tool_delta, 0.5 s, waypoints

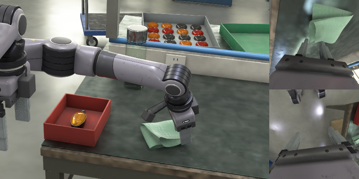R -206 463 720, 0 100 0, 18 0 98, 94. L 167 648 1025, 20 92 34, -27 -28 92, 40. Camera 1441, 3 45 89, 100 -6 0

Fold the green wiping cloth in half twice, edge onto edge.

R500500500 L513512468510509490500
